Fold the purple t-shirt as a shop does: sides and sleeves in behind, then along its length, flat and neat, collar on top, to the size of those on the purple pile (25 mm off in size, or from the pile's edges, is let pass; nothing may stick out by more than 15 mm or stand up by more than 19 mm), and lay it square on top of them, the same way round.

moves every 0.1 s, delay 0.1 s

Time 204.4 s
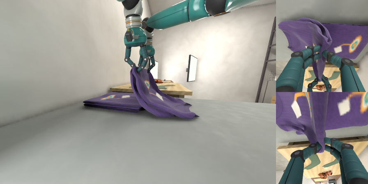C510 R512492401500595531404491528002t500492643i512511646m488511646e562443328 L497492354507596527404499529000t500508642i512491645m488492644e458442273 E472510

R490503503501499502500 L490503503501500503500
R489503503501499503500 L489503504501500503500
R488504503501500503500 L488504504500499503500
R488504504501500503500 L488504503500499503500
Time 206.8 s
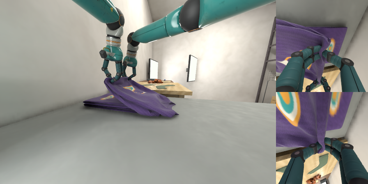C510 R481504410479589541408468522002t500492643i512511646m488511646e544453331 L467504364483594530407475525000t500508642i512491645m488492644e453450276 E472510

R488506503502500503500 L488506504501500503500
R488507504503500502500 L489507503501499502500
R489507504503500502500 L488507503501499502500
R489507503503499502500 L490506503501500502500
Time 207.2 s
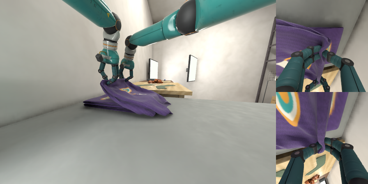C510 R475507412475586545409463521002t500492643i512511646m488511646e540456331 L461507365479593531407471524000t500508642i512491645m488492644e450452276 E472510

L494504502
R498501501 L498501501
hold
L500500500
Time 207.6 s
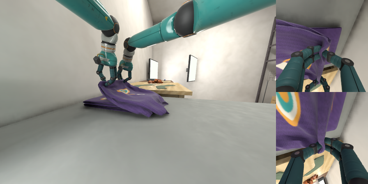C510 R473508413474585546410462519002t500492643i512511646m488511646e540457331 L459508366478592532408470524000t500508642i512491645m488492644e450452276 E472510

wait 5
R499500500
R498500500 L498500501
R497501501501500501500 L497500501
R495501501502500501500 L496501501501500501500
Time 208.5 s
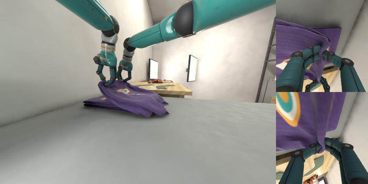C510 R473508412474585546410462519002t500492643i512511646m488511646e539457331 L459508366478592532408470524000t500508642i512491645m488492644e450452276 E472510

R494501502502500501500i500489496 L494501502501500502500
R492501502503500502500 L492501502501500502500
R491502502503500502500t500511495 L490502503
R491503503503500502500 L489502503501499502500
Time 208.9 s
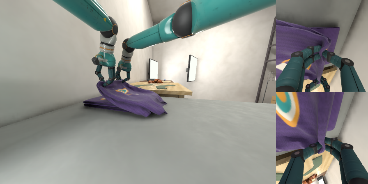C510 R470508413472582549411459518002t500492643i512511646m488511646e538458331 L456508367477591533408468524000t500508642i512491645m488492644e448453276 E472510

R490503503503500503500 L490503503
R490503503504500503500 L490503503502500502500
R489503502504500502500 L491503503502500502500
R490504502503500502500 L491503503501500502500
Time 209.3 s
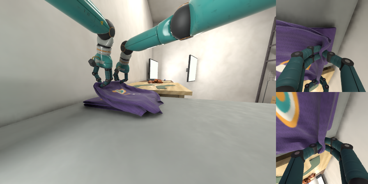C510 R466509415469579553412455516002t500492643i512511646m488511646e536460331 L451510368474590534409465523000t500508642i512491645m488492644e446453276 E472510

R491504503503500502500 L490504503501500502500
R491504503503500502500 L491504503501500502500
R490505502503500502500 L491504502501500502500
R490505502503500502500 L491505502501500502500i500522489
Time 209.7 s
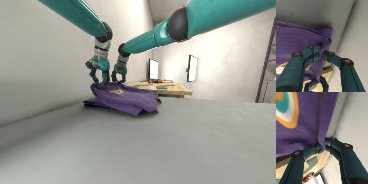C510 R461511416467576556413452514002t500492643i512511646m488511646e534462331 L447511370472589535410463522000t500508642i512491645m488492644e446455277 E472510

R491505503504500502500e494502499 L490504503501500502500
R491504503504499502500e494502499 L490504503501500502500
R491505503503499502500e494504498 L491505503502500502500
R492506503503500502500 L491506503
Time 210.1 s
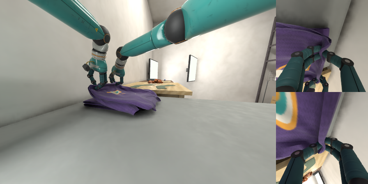C510 R457513417465572560415449511002t500492643i512511646m488511646e531464330 L443513371469588537411460522000t500508642i512491645m488492644e444456277 E472510

R491507502503500502500 L492507502501500501500
R491506502503500502500 L492506503502500502500t500475484
R492507502 L492507502
R493508502502500501500 L493508502501499501500
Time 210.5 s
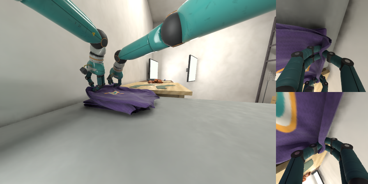C510 R454516418463569563416446509002t500492643i512511646m488511646e528467329 L440516372467586539412457521000t500508642i512491645m488492644e442458277 E472510

R493509502503500501500 L494508502501499501500
R495509502 L495508502501500501500
R495508502502500501500 L495508502501500501500
R496507502 L496508501501500501500
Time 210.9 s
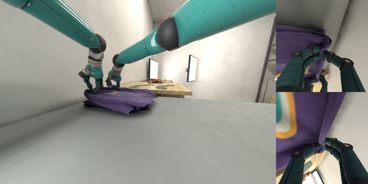C510 R451519419462567564417445508002t500492643i512511646m488511647e525470328 L437519373466585540412456520000t500508642i512491645m488492644e442460277 E472510

R497507501 L497507501
R497505501 L498505501
R498504500 L499503501
R499502500501500500500m500488495 L499502500
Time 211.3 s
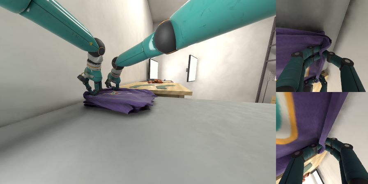C510 R450522419462566565417445507002t500492643i512511646m488511647e523472328 L436522373466585540413456519000t500508642i512491645m488492644e442461277 E472510

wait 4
Rt500509496i500490496m500490495 Lt500478487i500520491m500517492
Rt500502499i500496498m500496497 Lt500489495i500510496m500508497
Rt500494502i500502500m500502500 Lt500503501i500498501m500496501
Rt500491502i500505500m500504500 Lt500508503i500493502m500492502
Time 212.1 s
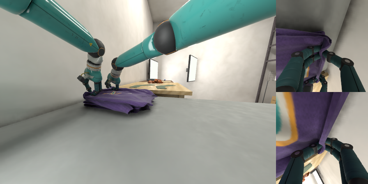C510 R450522419462565566417445507003t500492643i512512646m488512646e523472328 L436522373466585540413456519000t500509643i512491645m488492645e442461277 E472510

Rt500491502m500505500 Lt500509503i500492502m500492502
Rt500493501i500504500 Lt500508502
Rt500495501i500501500m500501500 Lt500503501i500497501m500498501
Li500499500
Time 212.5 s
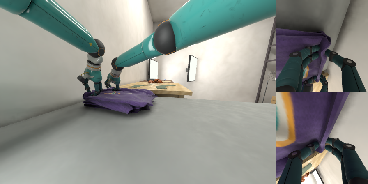C510 R450522419462565566417445507016t500483645i512516646m488516646e523472328 L436522373466585540413455519016t500517646i512485646m488484647e442461277 E472510

Rt500495501i500501500m500502500 Lt500501500i500497500m500498500
Rm500502500
Li500496500
Ri500501500
R500500500t500496500i500503500m500502500 L500499500t500501500i500496501m500498500
R500499500 Li500496501
Rt500495500i500504500m500503500 L500498500t500503500i500494501m500497500
